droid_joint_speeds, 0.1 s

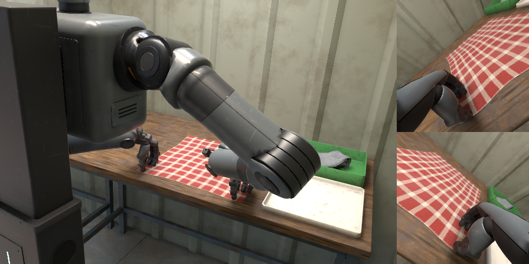R joints -14 68 -38 127 3 -45 64, 406 -263 16, 0 0 -100, 100 9 0, 36, tips 17 21 123, 26 73 124, 6 73 124, -15 73 121. L joints -17 16 -49 119 -30 -73 52, 378 65 16, -1 0 -100, -100 -6 1, 36, tips 17 -20 123, 26 -72 125, 6 -73 124, -15 -73 121. Torso joints 703. Base. Camera -494 -617 587, 81 45 -37, 51 -86 6

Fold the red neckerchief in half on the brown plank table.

[0.04, -0.01, -0.01, -0.02, 0.03, -0.01, -0.02, 0.72, -0.001, 0.024, -0.001, 0.001, -0.021, 0.000, 0.000, -0.022, -0.002, 0.000, -0.025, 0.000, 0.01, 0.01, 0.01, -0.02, -0.03, 0.03, 0.02, 0.72, 0.000, -0.025, 0.000, 0.000, 0.025, 0.000, 0.000, 0.029, -0.003, 0.002, 0.024, 0.000, 0.000, 0.000, 0.000, 0.00]
